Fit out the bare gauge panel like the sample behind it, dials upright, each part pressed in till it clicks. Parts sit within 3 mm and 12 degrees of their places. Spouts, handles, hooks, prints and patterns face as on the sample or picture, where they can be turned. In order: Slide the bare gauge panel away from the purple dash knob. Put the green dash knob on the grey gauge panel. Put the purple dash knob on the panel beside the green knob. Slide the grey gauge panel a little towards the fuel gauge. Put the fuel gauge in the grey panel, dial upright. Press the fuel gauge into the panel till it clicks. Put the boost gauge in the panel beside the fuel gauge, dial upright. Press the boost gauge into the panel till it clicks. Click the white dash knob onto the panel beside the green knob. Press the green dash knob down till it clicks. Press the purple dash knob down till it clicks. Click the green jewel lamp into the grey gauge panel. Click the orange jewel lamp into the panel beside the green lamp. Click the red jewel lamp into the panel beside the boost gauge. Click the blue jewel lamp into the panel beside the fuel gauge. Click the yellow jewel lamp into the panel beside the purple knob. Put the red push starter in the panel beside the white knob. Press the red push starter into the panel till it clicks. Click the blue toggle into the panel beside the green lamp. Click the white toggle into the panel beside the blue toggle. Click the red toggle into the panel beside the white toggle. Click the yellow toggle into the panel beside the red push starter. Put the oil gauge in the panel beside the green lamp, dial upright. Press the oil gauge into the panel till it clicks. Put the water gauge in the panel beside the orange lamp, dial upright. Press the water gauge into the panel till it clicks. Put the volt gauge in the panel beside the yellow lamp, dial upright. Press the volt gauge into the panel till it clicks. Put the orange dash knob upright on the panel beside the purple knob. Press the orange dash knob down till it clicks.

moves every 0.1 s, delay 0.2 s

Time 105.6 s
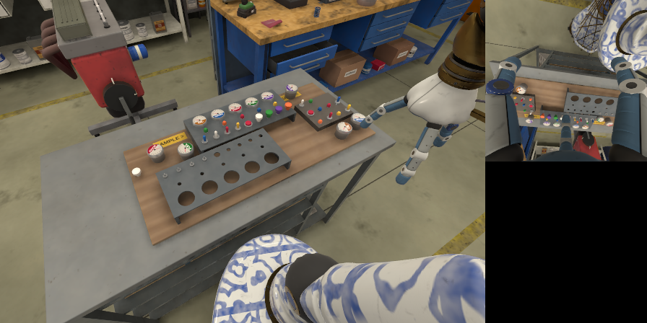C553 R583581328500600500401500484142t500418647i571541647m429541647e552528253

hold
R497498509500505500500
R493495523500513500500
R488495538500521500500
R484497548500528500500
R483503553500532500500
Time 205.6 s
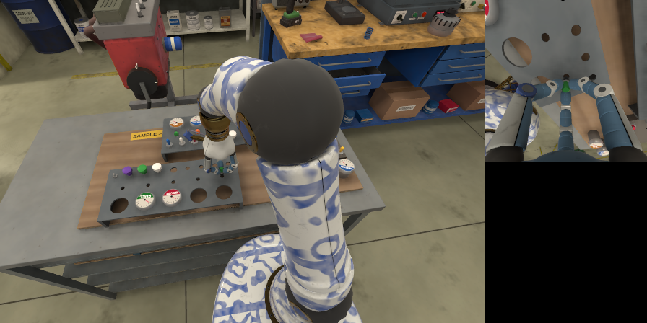C553 R487640355500600499572501569011t500486646i512507645m489506646e515532294

hold
R499500500
hold
hold
Ri478485484m523484483
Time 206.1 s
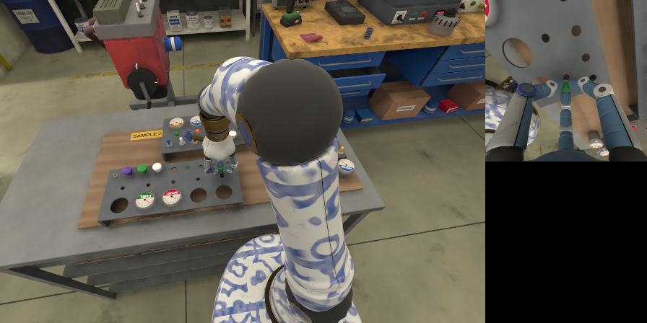C553 R487640355499600499572501569011t500486646i512506646m489506646e515532294

hold
R500501500t500524485i474483479m527482478
R500504500t500531478i466479468m535478467
R501508500t500531477i465479466m536478465
R501512500t500531477
R500513500m535477465
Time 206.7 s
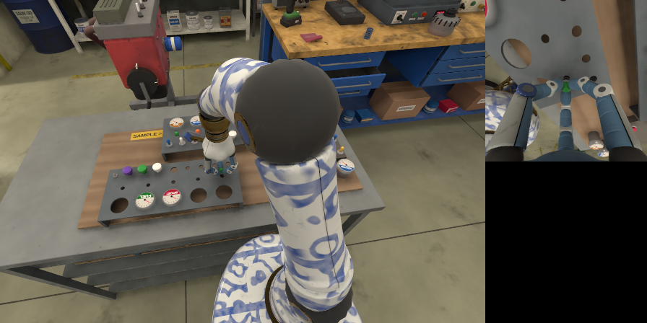C553 R487643355499600499572501569010t500487645i511506645m489506646e514533295

R500512500i465478466
R500508500
R500506500
R500507500
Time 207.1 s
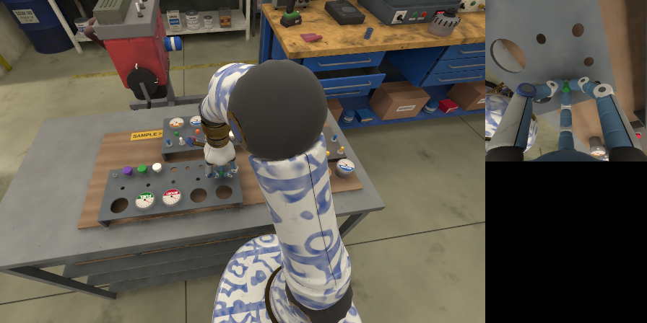C553 R487647355499600499572501569010t500487645i511507645m489506646e512534297

R500509500
R500511500t500530479i464479466m537479464
R500511500
hold
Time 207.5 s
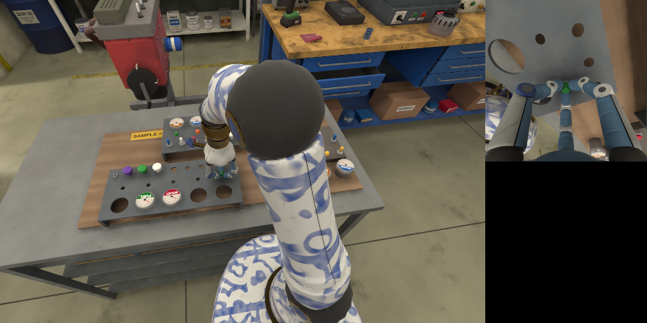C553 R487648355499600499572501569010t500487645i511506644m489506645e512534298

hold
R499508500t500517491i479488486m522488485
R499505500t500499500i499500500m501500500
R500503500i501500500m499500500
R500501500t500498500i501500500
R500499500t500499500i501500500m499500500
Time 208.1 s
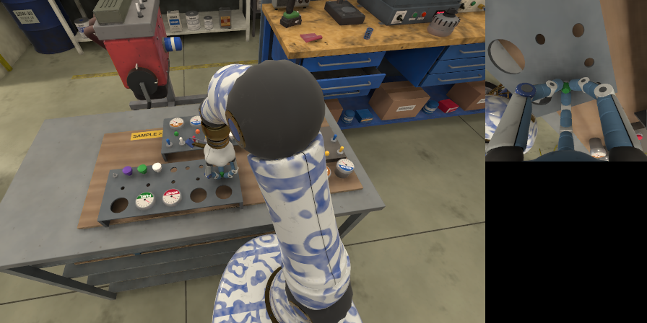C553 R487647355499600499572501569014t500485645i512508645m487507646e512534297

R500496500t500499500
R504486501
R510476503t500500499i500500499m500500499
R526477508t500499500i501501500m498502500
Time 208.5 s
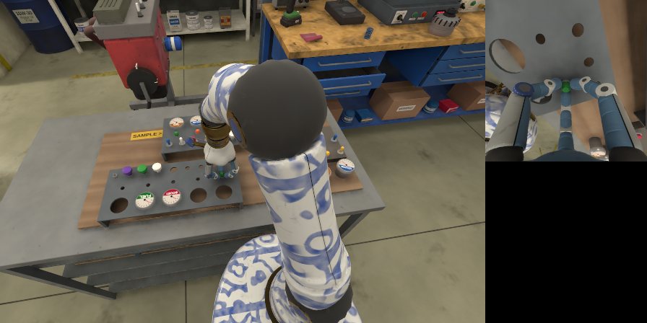C553 R488643355499600499572501569016t500484645i513508645m486507646e514533296

R540485513t500498501i503501501m497502501
R548491516i503502501m497502501
R549495516t500498501i503501501
R550498516500499499500i502501501
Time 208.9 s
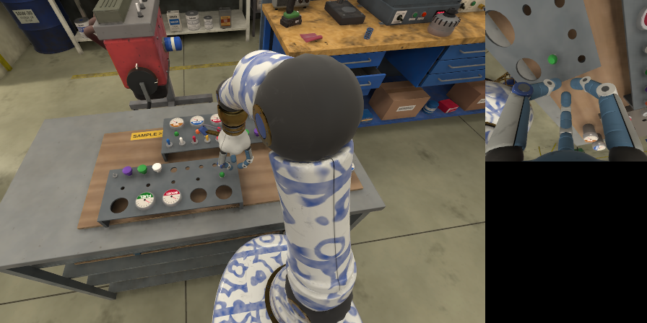C553 R502637360499600499572502569020t500482646i515509646m484509646e520531294

R549500517
R549500517501500499500t500499501
R550500516m499501500
R550502515
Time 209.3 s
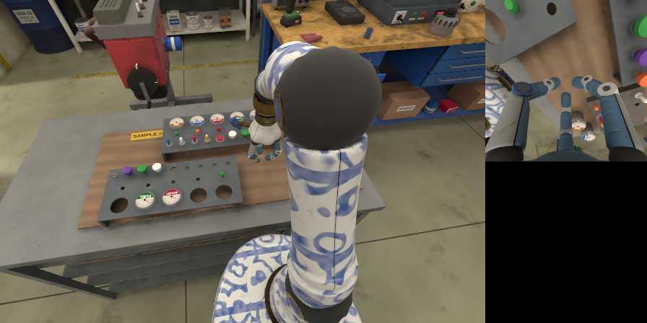C553 R524637368500600499572501569023t500481646i517510646m483509646e525532299

R549505516
R548510516501500500500
R545515515
R533522511
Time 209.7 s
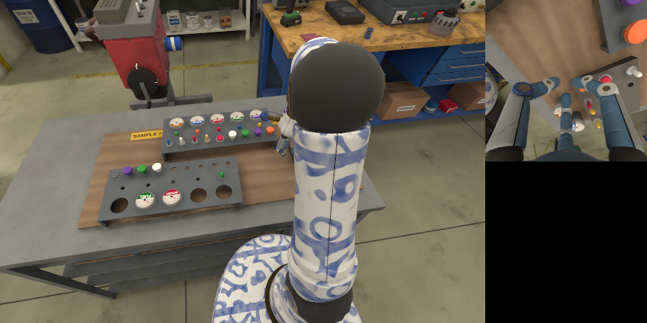C553 R548640376500600499572501569024t500480647i517510647m483510646e529535307

R519525507
R508517502
R502507500
hold
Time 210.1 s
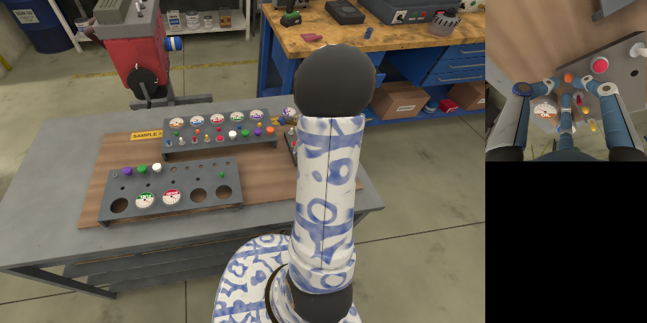C553 R556648378500600499572500570024t500480647i517510647m483510646e532539315

hold
hold
R499504503
R498509505
R498512504
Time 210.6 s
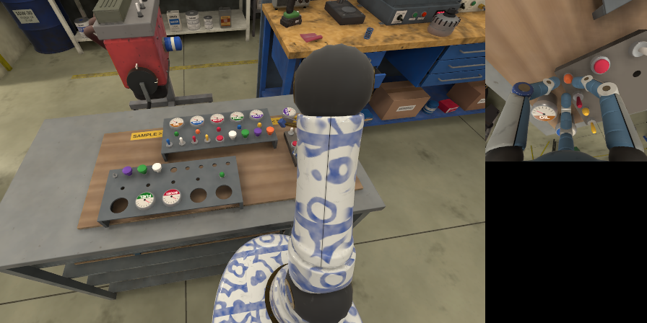C553 R555649379500600500572500570024t500480647i517510647m483510646e532540316

R499511501
R500507499
hold
hold
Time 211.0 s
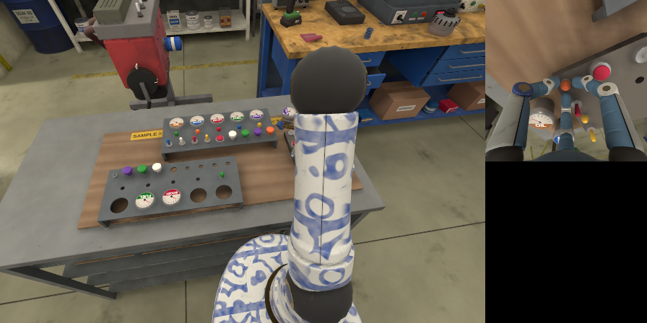C553 R555653379500600500572500570024t500480647i517510647m483510646e532542319

hold
hold
R501500500
R502500500
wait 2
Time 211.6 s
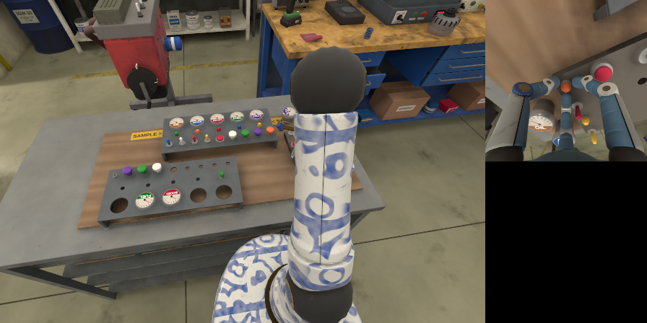C553 R555654379500600500572500570024t500480647i517510647m483510646e532542319

hold
Rt500506500i496498500m504498500
hold
Rt500506500i496498500m504498500
Rt500504500i496497500m504498500
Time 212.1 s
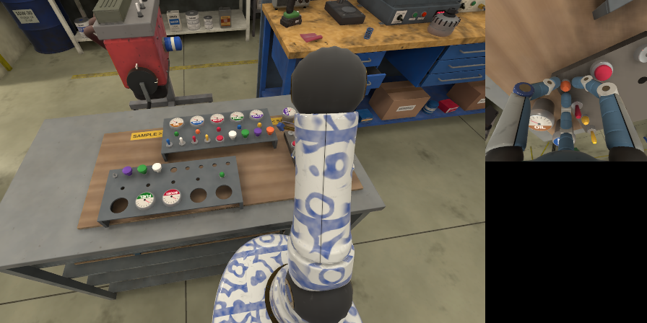C553 R555654379500600500572500570018t500484647i515509647m485509646e532542319

Rt500500499i500499500m504498500
Rt500500499m504497500
Rt500507497i493496497m504497498
Rt500515494i483491491m513492492
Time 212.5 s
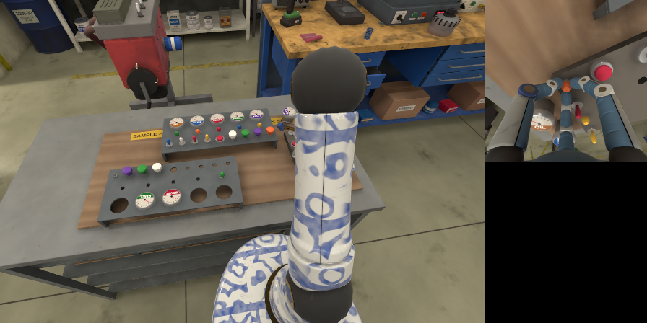C553 R555654379500600500572500570015t500484647i515508647m488507647e532542319

Rt500519491i478488487m517490488
Rt500517491i480488487m518490488
R500491500
R500476500
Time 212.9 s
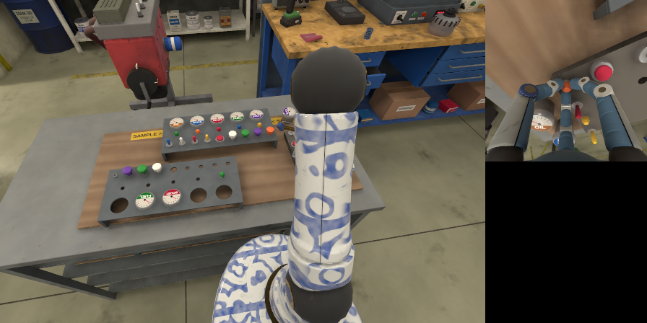C553 R555653379500600500572500570011t500487647i512508647m489507646e532542319

R491466497t500516492
R476463492t500517491i480486486m519490487
R461468488t500519490i477485484m521488485
R452479485t500521488i475484481m523487483
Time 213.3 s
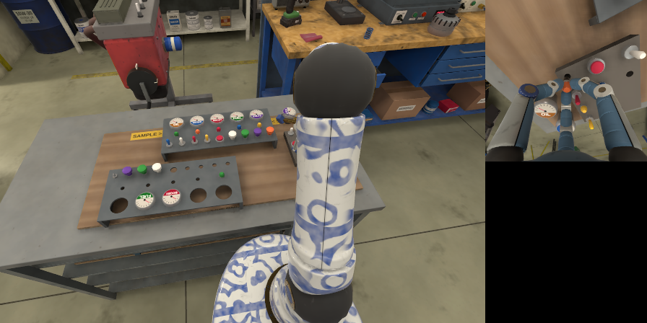C553 R548639377500600500572500569011t500487647i512508647m489507646e531536311

R447489484i474483480m524486482
R446495484
R445498484
R446500484e485497487
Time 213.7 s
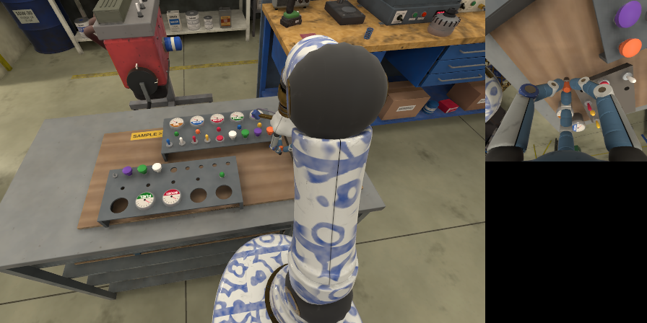C553 R528635371500600500572500569011t500488647i512508647m489506646e526532300

R446500484t500516492i480487487m518491489
R445500484t500515492i481487487m517491489
R446500484500500500500t500516491i480486486m518490488
R447500484
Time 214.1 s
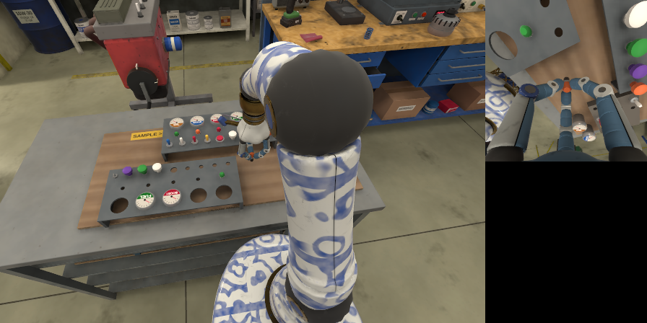C553 R505635364500600500572500569011t500487647i512508647m489507646e520531295

R446500483t500516492i481487487m517491489
R446502483
R449506485t500516491i480486486m519490487
R455511487
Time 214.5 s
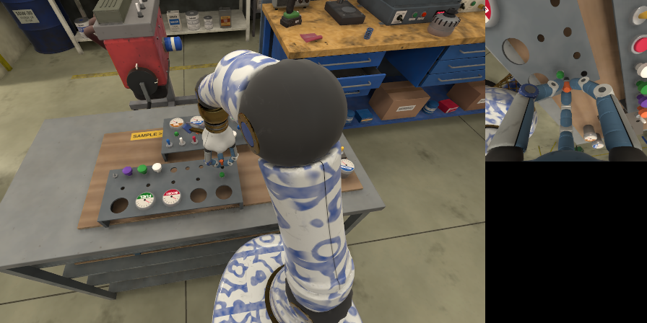C553 R479636355501600500572499569011t500487647i512508647m489507646e513532293

R468511491t500516492i481487487m517491489
R486507496t500518491i478486485m520490487
R498504499t500516491i480486486m518491488
R501502500t500516492i481487487m517491489
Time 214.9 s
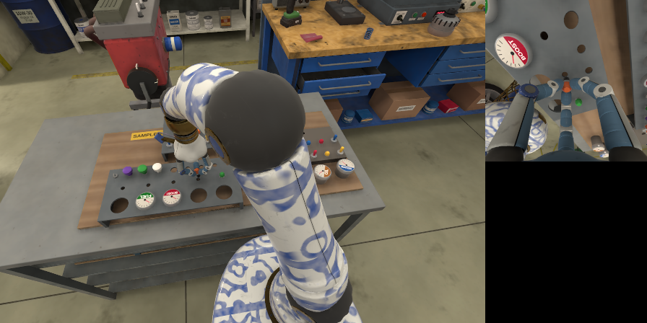C553 R467639352501600500572499569011t500487647i513507647m489507646e507535294

hold
hold
hold
hold
R500503499t500518490i478485484m521489486
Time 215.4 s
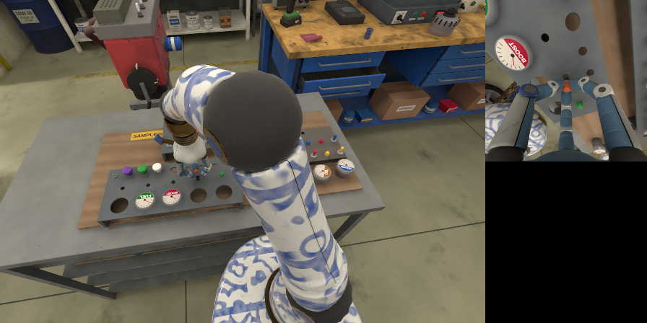C553 R468640352500600500572500570011t500487647i513508647m489507646e507535294

R500505499500500501500t500524485i471481477m527485479
R500505499i470481476m528485478
R500506499501500501500t500525485
R500510500
R500512500500500501500i470480475
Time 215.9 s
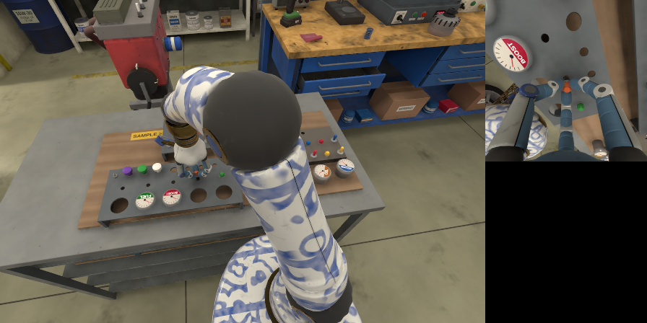C553 R467642351499600501572500569010t500488646i512507647m489507645e506535294

R500510500
R501508500
R500507500
R500507500
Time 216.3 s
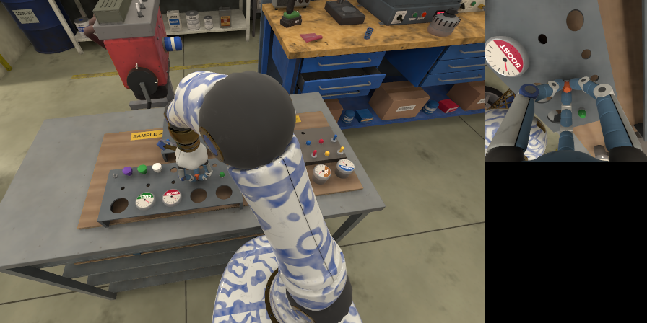C553 R467647351498600501572501570010t500488646i512508647m489507645e505536296

R500509500t501527482i467479471m531483474
R500511500t500530478i464479467m533480469
R500511500t500533476i461477463m536479466
Ri462477463
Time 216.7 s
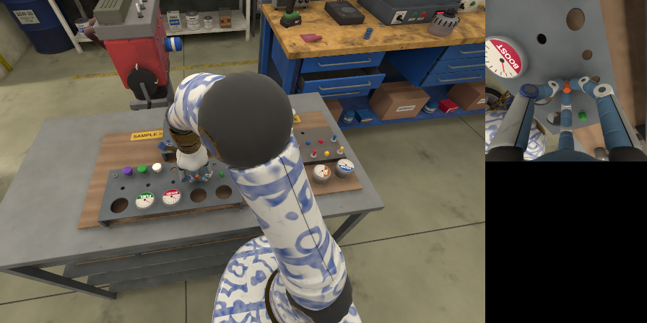C553 R467648352497600501572501570010t500488646i512508646m489507645e504537296

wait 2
R501508501t500518490i478487485m521488486
R501505501t500499500i499500500m501500500
R501503500i501500500m499500500
R501501500t500499500i501501500m499501500
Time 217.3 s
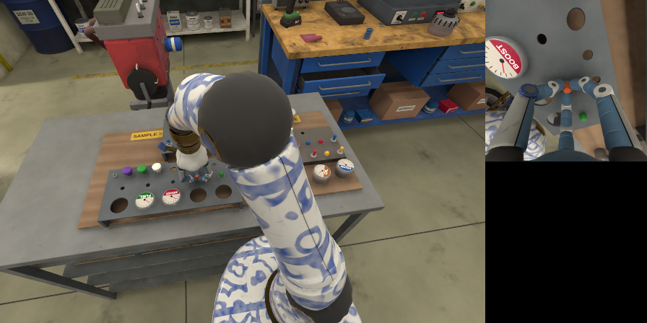C553 R467647352497600501572501570011t500487646i513508646m489507645e505537296

R500499500t500499500i501501500m499501500
R501496500t500498500i501501500m498501500
R504486501t500497499i502502499m497502499
R510476504i502501500m498501500
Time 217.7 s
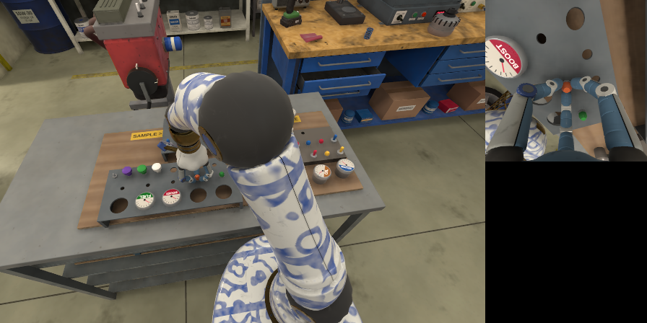C553 R468647351498600501572501570016t500485647i515509646m487508646e505536296

R525477510t500497499i501501500
R540484516t500498501i501500501m499501501
R548491520t500498501m499501501
R550495520m498501501
